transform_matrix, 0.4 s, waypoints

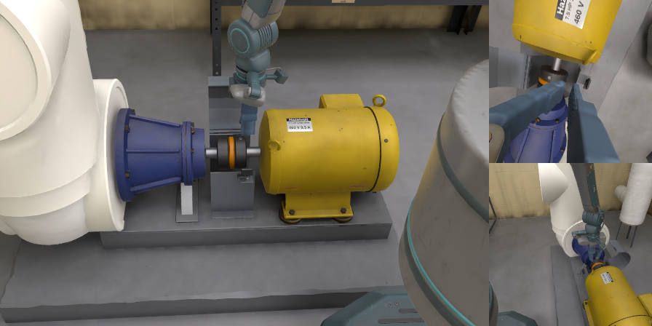R 536 344 405, 8 0 -100, -100 -1 -8, 11. Camera -378 422 1095, 75 -6 -66, -5 -100 3
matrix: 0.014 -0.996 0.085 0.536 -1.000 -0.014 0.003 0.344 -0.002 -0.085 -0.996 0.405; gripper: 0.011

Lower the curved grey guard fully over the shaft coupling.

matrix: 0.015 -0.978 0.210 0.609 -1.000 -0.014 0.006 0.352 -0.003 -0.210 -0.978 0.475; gripper: 0.000
